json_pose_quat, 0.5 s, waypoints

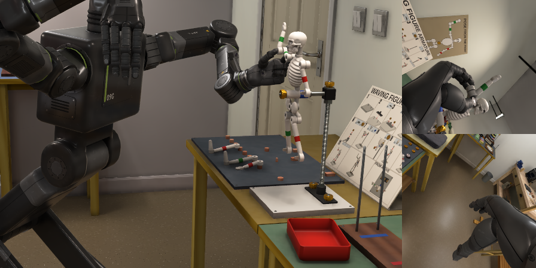R 407 -457 429, 0 0 -100, 50 -86 0, 96, tips 15 -12 123, 21 106 124, 4 106 125, -13 107 122, -28 104 102. L 477 228 389, 48 -64 60, -80 -60 0, 21, tips 15 -30 124, 24 -65 125, 6 -66 126, -10 -43 56, -22 -42 51. Base. Camera 1025 -1500 617, -40 88 -25, 91 42 3
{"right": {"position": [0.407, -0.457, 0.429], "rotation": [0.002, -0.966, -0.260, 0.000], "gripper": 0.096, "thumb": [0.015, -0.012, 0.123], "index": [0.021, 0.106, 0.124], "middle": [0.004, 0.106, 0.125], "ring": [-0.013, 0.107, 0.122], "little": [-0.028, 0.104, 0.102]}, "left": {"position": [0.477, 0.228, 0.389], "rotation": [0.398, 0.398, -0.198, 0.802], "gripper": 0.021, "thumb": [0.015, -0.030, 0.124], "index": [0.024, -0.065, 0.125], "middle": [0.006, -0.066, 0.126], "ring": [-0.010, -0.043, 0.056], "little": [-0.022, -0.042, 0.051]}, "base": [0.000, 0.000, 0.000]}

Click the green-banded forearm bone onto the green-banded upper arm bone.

{"right": {"position": [0.407, -0.457, 0.428]}, "left": {"position": [0.476, 0.228, 0.389], "rotation": [0.396, 0.416, -0.209, 0.792], "gripper": 0.006, "thumb": [0.017, -0.043, 0.120], "index": [0.023, -0.058, 0.124], "middle": [0.006, -0.057, 0.123]}}
